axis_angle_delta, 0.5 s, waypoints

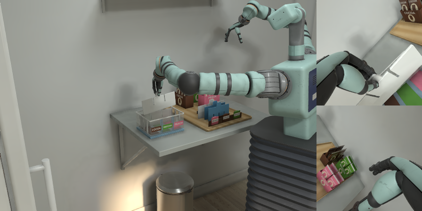R 479 -263 416, 0 0 -100, 100 -7 0, 81, tips 13 -10 103, 18 89 104, 3 90 105. L 614 252 204, 2 -5 -100, -93 37 -4, 0, tips 12 -33 104, 20 -46 105, 5 -45 105. Base. Camera -437 1459 701, 62 -71 -33, -76 -65 -2

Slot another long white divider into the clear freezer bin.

right position: 0.0 0.0 0.0; rotation: 1.00 0.08 0.00 0.1
left position: 0.0 0.0 -1.6; rotation: 0.77 0.02 -0.64 0.6; gripper: 0.0; thumb: 0.1 -0.7 -0.2; index: -0.1 0.4 -0.1; middle: 0.0 0.3 -0.2
